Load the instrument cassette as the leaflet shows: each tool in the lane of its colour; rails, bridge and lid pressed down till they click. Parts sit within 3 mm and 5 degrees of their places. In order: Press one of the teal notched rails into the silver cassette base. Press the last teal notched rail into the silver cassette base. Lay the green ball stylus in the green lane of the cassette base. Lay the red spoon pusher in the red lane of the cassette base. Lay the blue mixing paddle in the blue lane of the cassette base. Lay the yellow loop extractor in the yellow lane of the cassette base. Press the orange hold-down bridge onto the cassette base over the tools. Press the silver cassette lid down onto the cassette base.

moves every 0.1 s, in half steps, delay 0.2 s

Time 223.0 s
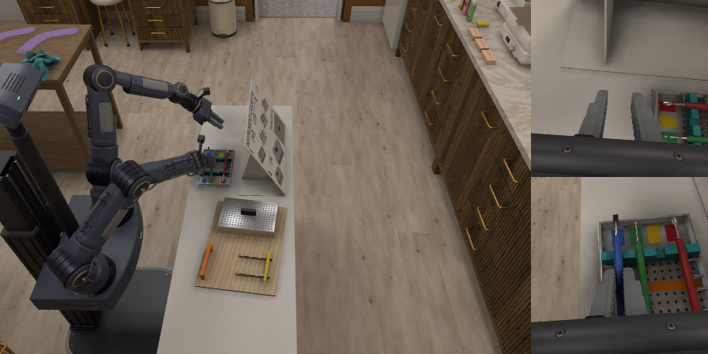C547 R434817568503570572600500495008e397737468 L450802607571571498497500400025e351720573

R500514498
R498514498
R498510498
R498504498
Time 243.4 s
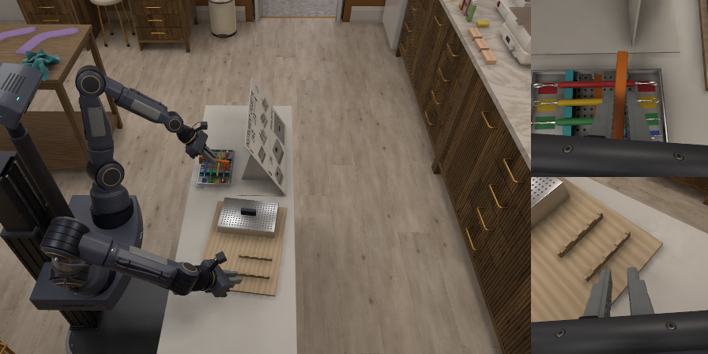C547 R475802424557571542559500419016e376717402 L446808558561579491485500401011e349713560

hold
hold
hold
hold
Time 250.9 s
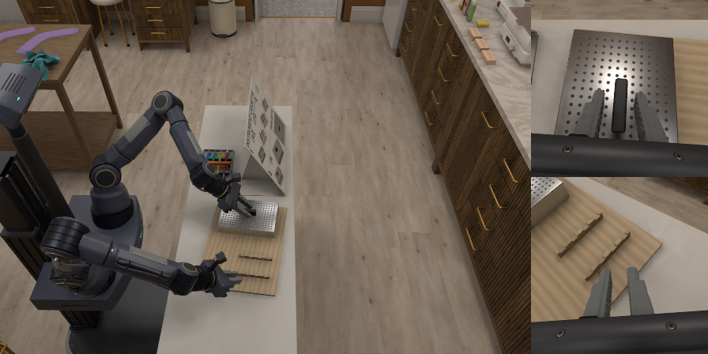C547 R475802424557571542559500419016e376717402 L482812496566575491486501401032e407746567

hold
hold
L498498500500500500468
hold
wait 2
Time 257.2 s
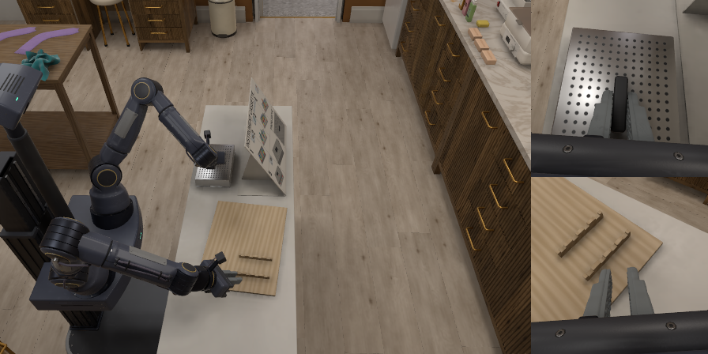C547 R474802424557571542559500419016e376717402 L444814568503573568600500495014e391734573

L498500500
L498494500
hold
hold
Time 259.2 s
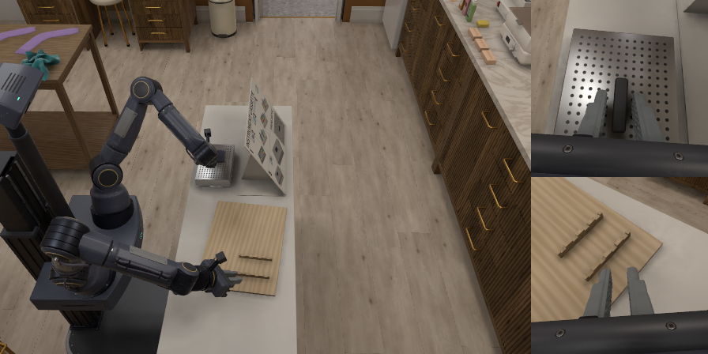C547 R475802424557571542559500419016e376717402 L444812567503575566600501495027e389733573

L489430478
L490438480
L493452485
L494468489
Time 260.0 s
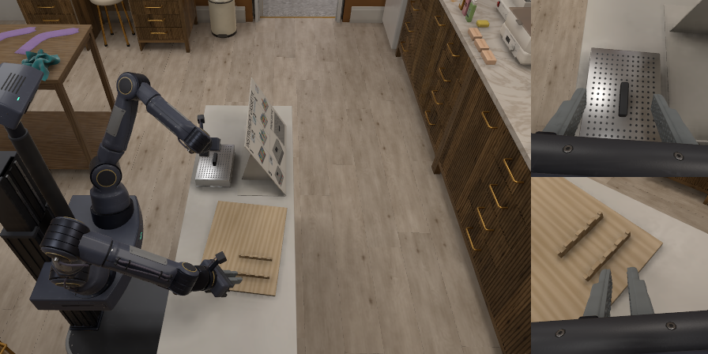C547 R475802424557571542559500419016e376717402 L441791561503575566600501495070e381724568

L498498500
hold
hold
hold
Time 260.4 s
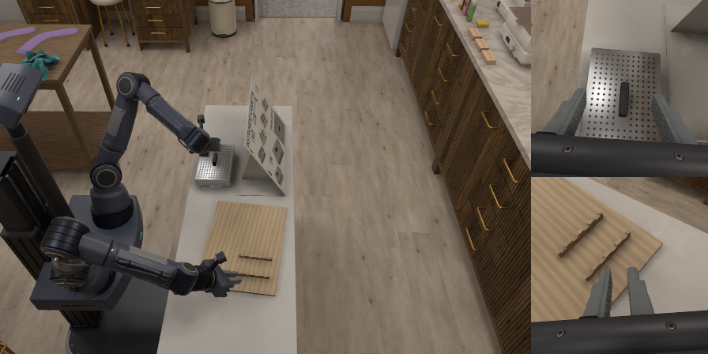C547 R475802424557571542559500419016e376717402 L441791561503575566600501495070e381724568

hold
hold
hold
hold
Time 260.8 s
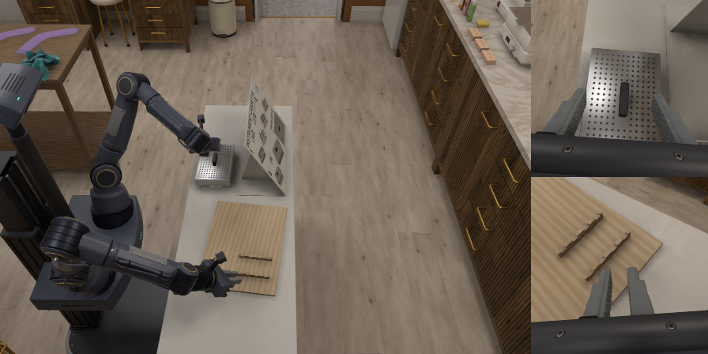C547 R475802424557571542559500419016e376717402 L441791561503575566600501495070e381724568

done
